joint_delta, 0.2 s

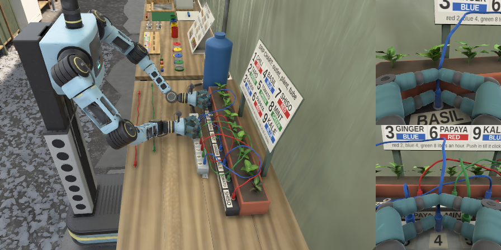R joints 34 21 -87 75 118 69 29, 566 -86 77, 100 -2 0, -2 -100 2, 0, tips 19 -5 108, 19 6 108, -19 11 108, -19 -11 108. L joints 43 24 -88 60 109 49 50, 653 133 79, 99 -16 1, -16 -99 -1, 0, tips 19 6 109, 19 -6 108, -19 -11 108, -19 10 108. Torso joints 790. Base. Camera 370 -1102 926, 10 77 -63, 99 -10 3

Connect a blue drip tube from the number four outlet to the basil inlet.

R500501500502500501499511t500490500i500509500m500505500r500495500 L500500500499498501502510t500509500i500491500m500495500r500505500 B500500500
